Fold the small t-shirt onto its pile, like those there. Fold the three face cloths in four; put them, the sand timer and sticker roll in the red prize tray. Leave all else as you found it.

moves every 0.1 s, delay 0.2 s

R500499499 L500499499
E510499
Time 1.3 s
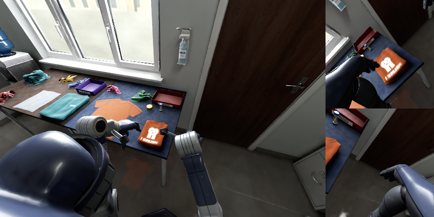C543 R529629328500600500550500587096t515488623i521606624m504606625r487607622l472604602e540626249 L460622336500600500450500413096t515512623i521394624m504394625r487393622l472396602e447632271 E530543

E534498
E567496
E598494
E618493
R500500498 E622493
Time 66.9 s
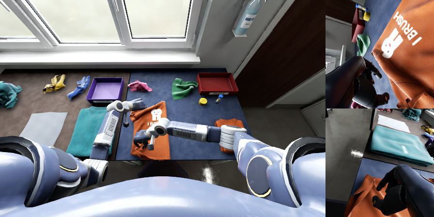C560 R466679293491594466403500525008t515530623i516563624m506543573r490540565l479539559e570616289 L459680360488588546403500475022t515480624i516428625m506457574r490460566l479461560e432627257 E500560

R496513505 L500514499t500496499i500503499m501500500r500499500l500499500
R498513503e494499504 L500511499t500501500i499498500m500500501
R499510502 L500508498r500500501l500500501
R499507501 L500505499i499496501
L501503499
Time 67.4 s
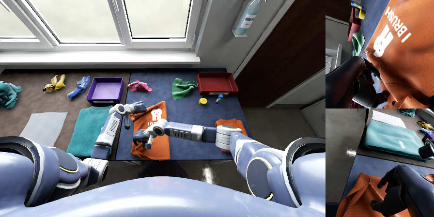C560 R463686297490594467405500530017t515524624i515569626m506543574r490541566l479539560e567617289 L458687360488588546403500475017t515476624i515431625m507457574r490459566l478460559e432627258 E500560

hold
R501500499
Li500498500
Lt500500501
hold
R500499499500501500500 Li500498501
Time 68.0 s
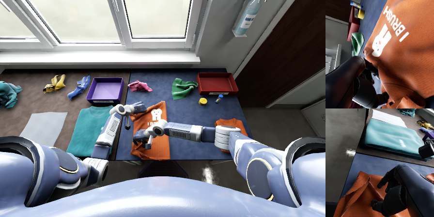C560 R463687297490594467405500530017t515524624i515569626m506543574r490541566l479539560e566617289 L458688360488588547403500475020t515478624i515430625m506457575r490460566l478460560e432627258 E500560

L500501498
hold
hold
Lt501501500
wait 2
R500500498 L500501500
R499500495 L499501501t502501500i500498500
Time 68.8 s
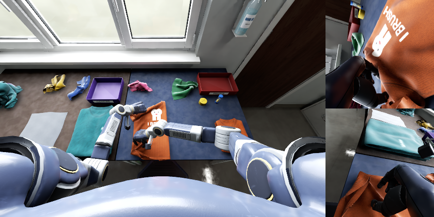C560 R463687297489594467405500531017t515524624i515569626m506543574r490541566l479539560e566617289 L458688360488588547403500475019t514477625i515429626m506457575r490460566l478460560e432627258 E500560

R498499491 L498501503
R497499489 L497501504
R497500487 L496502506t501502500i500499500
R496500484 L496502507
R496499483 L495502507
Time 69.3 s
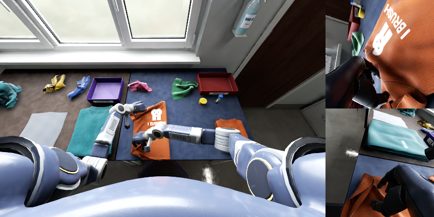C560 R462687293489594467405500531017t515524624i515569626m506543574r490541566l479539560e565618288 L457688362488588547403500475019t515477624i515428626m506457575r490460566l478460560e430627260 E500560

R496499483 L495502507
R496500484 L495502507t501502500
R496500483 L495502508i499500500
R496499483 L495502507t501503500i500501500
R496499483 L495502507
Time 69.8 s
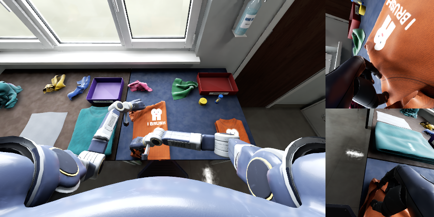C560 R460687285489594467405500531017t515524624i515569626m506543574r490541566l479539560e565621283 L455688366488588547403500475020t515477624i515428625m506457575r490460566l478460560e427625264 E500560

R496499484e498504493 L495502507
R496499484e498503493 L495502507
R497499486e498503492 L495502507i500501500
R497500488e498503492 L496502505t500496500i501505499m500500499r500500499l501500499
R498500491e498503494 L497502503t500491499i501509498m500500497r500500497l501500497
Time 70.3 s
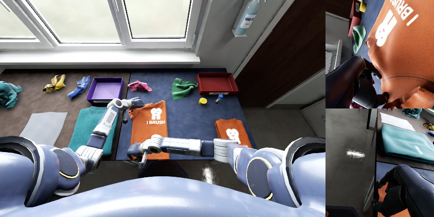C560 R457687276489594467405500531017t515524624i515569626m506543574r490541566l479539560e564623278 L453688370488588547403500475020t515478624i515429625m506457575r490460566l478460560e425624269 E500560

R499499493e499502496 L498502502t500489498i501511498
Re500500498 Lt501493499i501507499m500500497r500500497
Lt501498500i500502500m500500497r500500497l500500498
Lt501501501i500499501m500500497l500500498
Lt500502501m500500497r500500497l500500498
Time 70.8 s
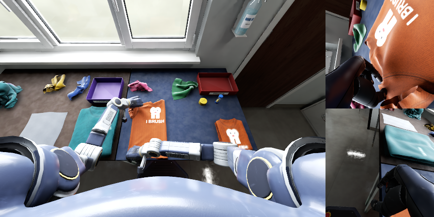C560 R456687272489594467405500531017t515524624i515569626m506543574r490541566l479539560e563625275 L451689372488588547403500475006t515469623i516438624m506457571r490460563l479460557e424623271 E500560

Rt501497500i500503500 L500501499t500502501i499498501
R501496500501499500500t501490500i500511500 L500498499499501500500t500505501i499494501m500500501r500499500l500500501
R502491500501498500500t500490500i500510500 L501495500t500511501i499488501m500501503r500500502l500500503
R504487502500496500500 L501490501500502500500t501514501i500485501m500500505
R505485503500494500500 L502485501500503500500t500512500i500488500m500500505r499499504l500500503
R508487506500491500500 L505483502500504500500i500493500r499499503
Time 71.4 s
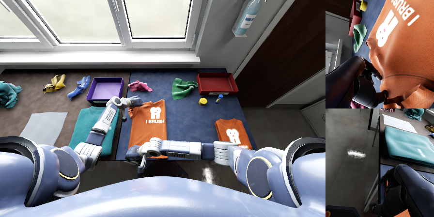C560 R457684272490594468404500529030t515516624i515578626m506543574r490541566l479539560e564624275 L452687372489588546403500476018t515476624i515430625m506457570r491460561l479460556e424622271 E500560

R511490509500489500500 L510484504500506500500r500500502l500500502
R513493514500489500500 L515487506500507500500t500501500r500500502
R514494516500489500500 L518490506500507500500r500501501
R515496516500491500500 L518493505500505500500r500501501
R513497514500493500500 L515496504500504500500
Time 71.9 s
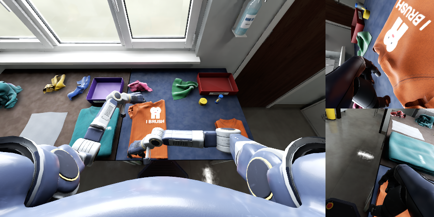C560 R462679278496594467401500511032t515514624i515579626m506543574r490541566l479539560e567618287 L457680375494588547401500486032t515486624i515421625m506457574r490459565l478460559e422621275 E500560

R510498511500494500500 L512498502500503500500
R508499508500496500500 L508498501
R504500504500498500500 L505499500500501500500
Le497498504
Re499498504
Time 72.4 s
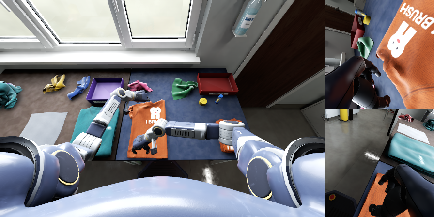C560 R468678285500594466400500500032t515514624i515579626m506543574r490541566l479539560e569614293 L463678377496588547400500492032t515486624i515421625m506457574r490460566l478460559e422619280 E500560

hold
hold
R499502499 L500501498501499500500
R497504499 L500503496501498500500
R495507498499500500500 L500505494500497500500
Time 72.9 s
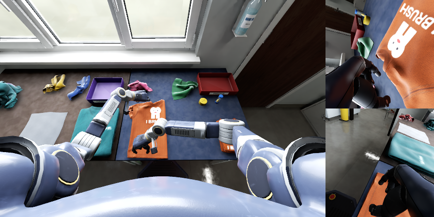C560 R468678285500594466400500499032t515514624i515579626m506543574r490541566l479539560e569613294 L463678377496588547400500492032t515486624i515421625m506457574r490460566l478460559e422618280 E500560

R494509497 L500508493500496500500
R495513498 L500511494501496500500
R496516498 L501514495501496500500
R498515498500500500500 L500513498501497500500
R500512499 L501512499
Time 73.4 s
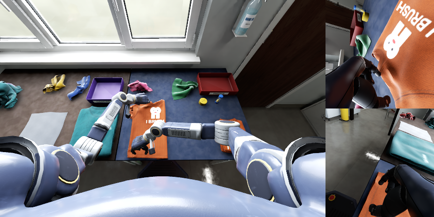C560 R465683284500594465400500499032t515514624i515579626m506543574r490541566l479539560e565614294 L463683374493588548401500486032t515486624i515421625m506457574r490460566l478460559e423621276 E500560

R501509499 L501509499
R501506499 L501506499
R500503500
hold
R501502499 L500501499
